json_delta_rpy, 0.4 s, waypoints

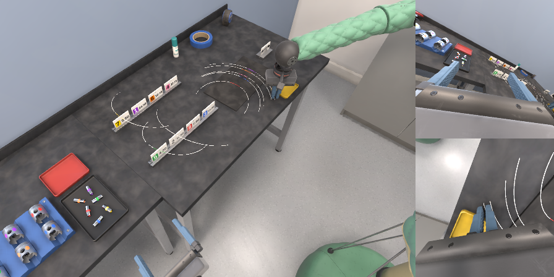R 514 -620 14, 0 -2 -100, 99 14 0, 6. L 818 48 160, 74 -67 -7, -63 -72 29, 110. Camera 675 193 826, 9 -56 -82, -99 -14 -1

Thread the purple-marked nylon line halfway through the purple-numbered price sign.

{"right": {"position": {"x": -0.4, "y": 0.1, "z": -3.7}, "grip": 0.00}, "left": {"position": {"x": -0.2, "y": 0.1, "z": 0.3}, "rotation": {"roll": -0.1, "pitch": -0.1, "yaw": 0.0}}}
